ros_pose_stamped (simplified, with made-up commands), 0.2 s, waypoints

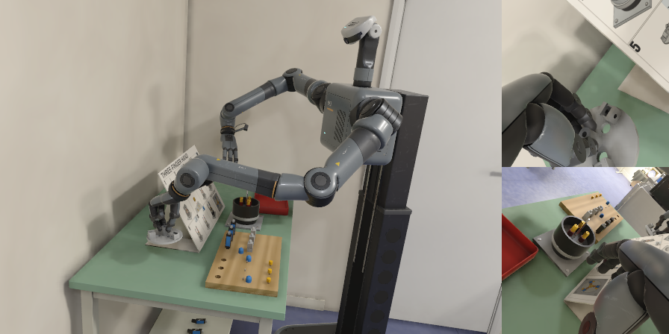R 428 -378 171, -1 1 -100, 4 100 1, 96, tips 17 -22 117, 30 115 118, 6 116 119, -19 116 116. L 701 172 135, 1 1 -100, -76 65 0, 6, tips 16 -36 123, 25 -59 125, 6 -59 124, -14 -43 56. Base. Camera 692 1313 679, -20 -94 -29, -98 18 8
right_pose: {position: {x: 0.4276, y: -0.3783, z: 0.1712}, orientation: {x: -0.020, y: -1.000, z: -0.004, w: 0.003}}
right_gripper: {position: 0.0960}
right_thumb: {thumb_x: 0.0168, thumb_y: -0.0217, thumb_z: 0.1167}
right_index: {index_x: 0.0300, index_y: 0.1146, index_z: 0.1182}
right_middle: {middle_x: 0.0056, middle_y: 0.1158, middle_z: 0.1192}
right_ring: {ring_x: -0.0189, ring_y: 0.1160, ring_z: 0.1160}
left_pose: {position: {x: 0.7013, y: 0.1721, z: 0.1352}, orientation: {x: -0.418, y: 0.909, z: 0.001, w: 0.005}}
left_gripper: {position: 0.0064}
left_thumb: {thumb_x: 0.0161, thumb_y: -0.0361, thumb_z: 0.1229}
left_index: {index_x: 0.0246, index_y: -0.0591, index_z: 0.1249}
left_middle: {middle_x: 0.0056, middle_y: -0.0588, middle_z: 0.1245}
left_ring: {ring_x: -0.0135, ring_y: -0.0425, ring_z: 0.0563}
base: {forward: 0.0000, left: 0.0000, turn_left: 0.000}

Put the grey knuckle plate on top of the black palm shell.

right_pose: {position: {x: 0.4274, y: -0.3784, z: 0.1712}, orientation: {x: -0.020, y: -1.000, z: -0.003, w: 0.003}}
right_thumb: {thumb_x: 0.0166, thumb_y: -0.0222, thumb_z: 0.1164}
right_index: {index_x: 0.0303, index_y: 0.1146, index_z: 0.1181}
right_middle: {middle_x: 0.0056, middle_y: 0.1166, middle_z: 0.1195}
right_ring: {ring_x: -0.0187, ring_y: 0.1162, ring_z: 0.1160}
left_pose: {position: {x: 0.6831, y: 0.1543, z: 0.1861}, orientation: {x: -0.390, y: 0.921, z: 0.002, w: 0.001}}
left_gripper: {position: 0.0000}
left_thumb: {thumb_x: 0.0209, thumb_y: -0.0649, thumb_z: 0.1096}
left_index: {index_x: 0.0236, index_y: -0.0429, index_z: 0.1186}
left_middle: {middle_x: 0.0056, middle_y: -0.0442, middle_z: 0.1169}
left_ring: {ring_x: -0.0134, ring_y: -0.0424, ring_z: 0.0566}
